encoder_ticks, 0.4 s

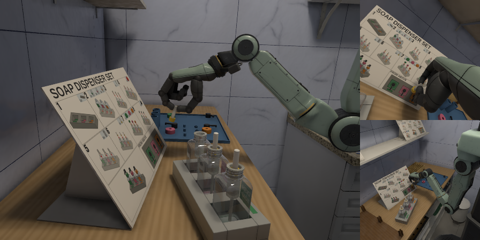R joints -6 2 129 8 -77 -5, 585 103 156, 28 11 -95, 93 21 30, 0, tips 22 41 128, 25 66 131, 8 53 80, -13 50 71. Torso joints 634. Base. Camera 295 766 341, 36 -89 -28, -92 -39 4
1985,2065,3520,2144,1174,1995,0,22,41,128,25,66,131,8,53,80,-13,50,71,634,0,0,2048

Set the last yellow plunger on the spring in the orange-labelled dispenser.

1866,1986,3644,2090,1175,2032,0,23,44,127,26,63,130,8,53,81,-13,50,71,634,0,0,2048
